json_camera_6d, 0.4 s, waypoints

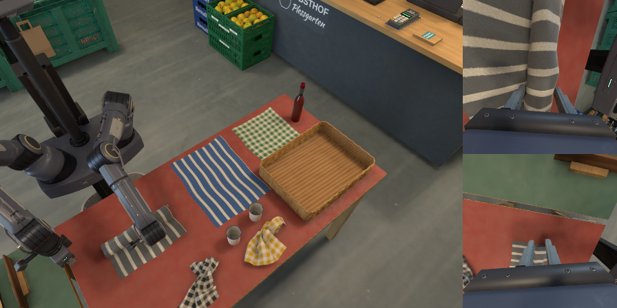R -554 358 1041, 1 59 81, -80 -48 36, 22. L -344 295 1250, -35 11 93, -51 -86 -9, 59. Base. Camera 1216, -1 -59 -80
{"right": {"position": [-0.554, 0.358, 1.041], "rotation": [-0.602, 0.648, -0.466, -0.798, -0.483, 0.360], "gripper": 0.022}, "left": {"position": [-0.344, 0.295, 1.250], "rotation": [-0.787, 0.506, -0.353, -0.509, -0.856, -0.090], "gripper": 0.059}, "base": [0.000, 0.000, 0.000]}

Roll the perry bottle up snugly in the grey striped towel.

{"right": {"position": [-0.554, 0.358, 1.041], "rotation": [-0.602, 0.648, -0.467, -0.798, -0.483, 0.361], "gripper": 0.022}, "left": {"position": [-0.340, 0.294, 1.240], "rotation": [-0.787, 0.505, -0.354, -0.509, -0.856, -0.090], "gripper": 0.059}, "base": [0.000, 0.000, 0.000]}
